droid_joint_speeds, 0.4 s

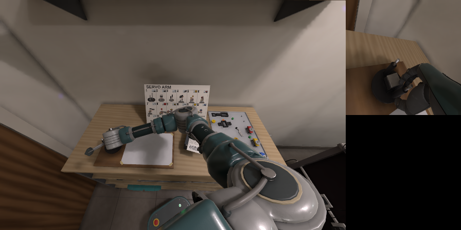R joints 60 15 -89 89 22 -68 77, 556 103 80, 5 3 -100, 99 16 5, 30, tips 15 25 124, 24 70 126, 6 71 125, -10 41 61, -21 40 55. Torso joints 787. Base. Head -29 50. Camera 122 -39 704, 56 -31 -77, -49 -87 0

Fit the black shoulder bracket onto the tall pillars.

[0.03, 0.00, 0.02, 0.03, 0.03, -0.04, -0.02, 0.68, 0.000, 0.000, 0.000, 0.000, 0.000, 0.000, 0.000, 0.000, 0.000, 0.000, 0.000, 0.004, -0.001, 0.000, 0.003, 0.000, 0.000, 0.000, 0.000, 0.00, 0.00]
